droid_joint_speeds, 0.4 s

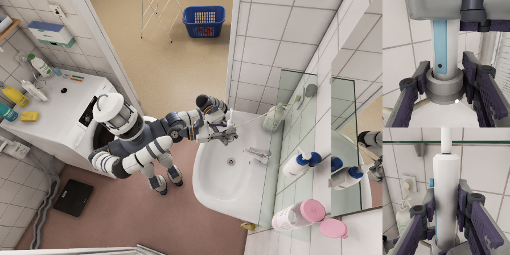R joints 148 -21 102 65 59 29 64, 324 383 1276, 38 92 -1, 92 -38 0, 25. L joints 29 74 -117 141 74 84 37, 331 380 1204, 100 4 -3, 4 -100 0, 43. Torso joints 403. Camera 651 102 2053, -46 16 -87, 46 88 -9

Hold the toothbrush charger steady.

[0.00, 0.00, 0.00, 0.00, 0.00, 0.00, 0.00, 0.55, 0.00, 0.00, 0.00, 0.00, 0.01, 0.00, 0.00, 0.72, 0.000]
